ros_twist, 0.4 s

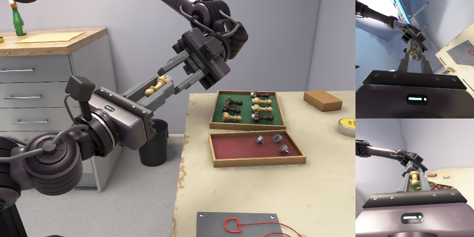R 442 285 192, -9 97 22, 98 13 -17, 26. L 440 316 198, 14 -98 -15, 63 21 -75, 31. Camera 803 -10 350, -67 61 -43, 69 72 -5

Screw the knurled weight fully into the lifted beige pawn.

right_twist: {linear: {x: 0.001, y: 0.001, z: 0.001}, angular: {x: 0.29, y: -2.12, z: -0.34}}
right_gripper: {position: 0.000}
left_twist: {linear: {x: 0.001, y: 0.001, z: -0.001}, angular: {x: -0.32, y: 2.11, z: 0.32}}
left_gripper: {position: 0.013}
